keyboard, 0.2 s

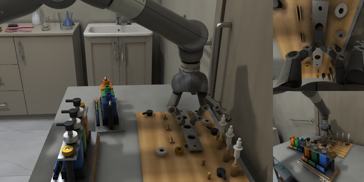R 171 481 818, 4 100 0, 100 -4 5, 15, tips 0 -21 176, 30 119 162, 0 17 178, -30 123 158. Camera 537, 0 42 91, 100 0 0

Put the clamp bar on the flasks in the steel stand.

> x9 thumb 0 3 0 middle 0 -3 0
